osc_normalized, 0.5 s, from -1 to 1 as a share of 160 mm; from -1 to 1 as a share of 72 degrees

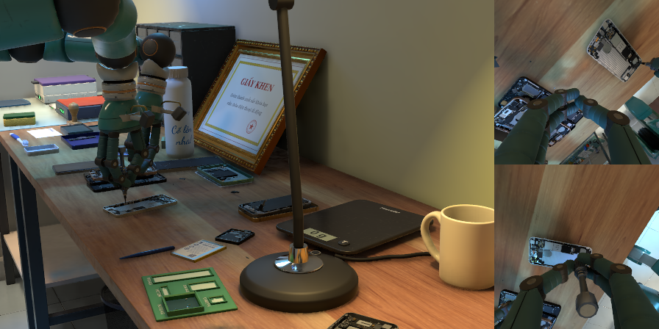R 500 -83 67, 1 0 -100, -91 -42 0, 4, tips 0 -10 145, 12 9 146, -12 13 145. L 562 48 56, -29 -12 -95, -70 -65 29, 0, tips 0 6 145, 12 -4 146, -12 -3 146. Base. Camera 172 -1256 391, 43 87 -25, 90 -45 -2

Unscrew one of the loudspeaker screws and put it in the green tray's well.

[-0.020, -0.013, 0.001, 0.000, -0.001, -0.760, 1.00, 0.000, 0.047, -0.028, 0.000, -0.032, -0.017, 0.000, -0.028, -0.018, 0.000, 0.000, 0.000, 0.000, 0.000, 0.000, 1.00, 0.000, 0.000, 0.000, 0.000, 0.000, 0.000, 0.000, 0.000, 0.000, 0.000, 0.000, 0.000]
